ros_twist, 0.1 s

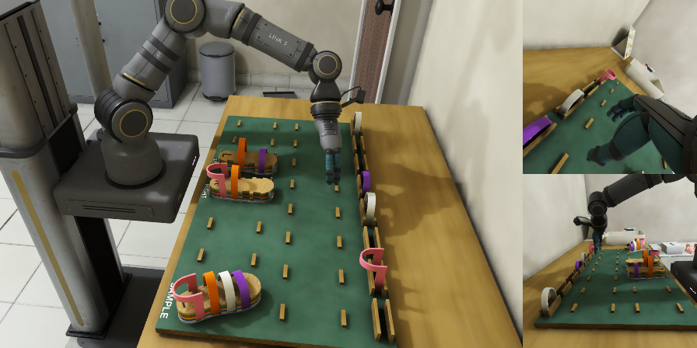R 535 -53 106, 13 -1 -99, -1 -100 1, 59, tips 13 4 105, 17 75 106, 3 75 105. Base. Camera 448 -791 650, -8 79 -61, 99 10 1

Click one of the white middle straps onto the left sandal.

twist: {linear: {x: 0.172, y: -0.089, z: -0.011}, angular: {x: 0.00, y: 0.00, z: 0.00}}
gripper: {position: 0.059}
thumb: {thumb_x: 0.000, thumb_y: 0.000, thumb_z: 0.000}
index: {index_x: 0.000, index_y: 0.000, index_z: 0.000}
middle: {middle_x: 0.000, middle_y: 0.000, middle_z: 0.000}
cmd_vel: {linear: {x: 0.000, y: 0.000}, angular: {z: 0.00}}
